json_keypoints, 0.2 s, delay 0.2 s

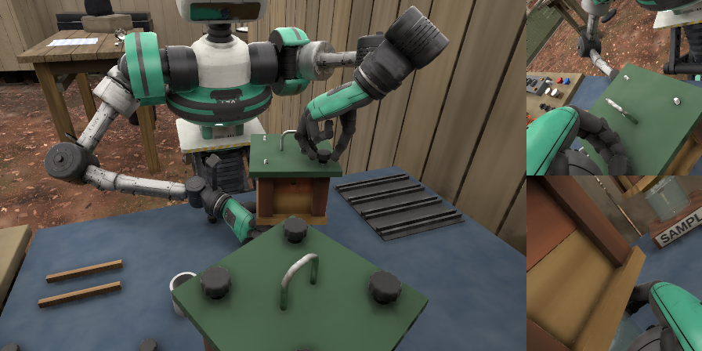R 476 45 58, 17 96 -21, 99 -17 0, 79, tips 15 -2 125, 24 92 126, 6 91 125, -10 42 56, -22 42 51. L 541 90 257, 0 0 -100, 61 80 0, 22, tips 15 -29 125, 23 -66 125, 6 -66 125, -10 -43 56, -22 -42 51. Base. Camera 994 -168 513, -82 26 -51, 30 95 0
{"right": {"points": [455.3, -70.6, 83.0, 426.9, 53.5, 57.7, 524.2, 36.5, 58.1], "thumb": [15.2, -2.2, 124.6], "index": [24.0, 91.8, 125.6], "middle": [6.2, 91.2, 125.2], "ring": [-10.3, 41.9, 56.3], "little": [-21.8, 41.5, 51.3]}, "left": {"points": [540.5, 90.5, 377.5, 553.4, 106.8, 257.4, 527.8, 73.2, 257.5], "thumb": [14.8, -28.6, 124.6], "index": [23.2, -66.1, 125.1], "middle": [6.1, -65.6, 125.5], "ring": [-9.9, -43.2, 55.8], "little": [-21.7, -41.5, 51.2]}, "base": [0.0, 0.0, 0.000]}

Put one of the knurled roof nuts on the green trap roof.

{"right": {"points": [455.2, -70.4, 83.1, 434.2, 52.3, 57.8, 516.8, 37.9, 58.2], "thumb": [16.9, 34.6, 123.0], "index": [22.7, 74.1, 125.5], "middle": [5.9, 73.4, 123.1], "ring": [-10.5, 42.1, 56.1], "little": [-21.1, 40.7, 52.0]}, "left": {"points": [539.9, 90.2, 376.9, 536.0, 114.9, 256.8, 544.9, 64.4, 257.0], "thumb": [14.8, -23.5, 124.6], "index": [23.3, -70.3, 125.1], "middle": [6.0, -69.2, 125.2], "ring": [-10.0, -42.8, 56.7], "little": [-21.5, -41.0, 52.3]}, "base": [0.0, 0.1, -0.001]}
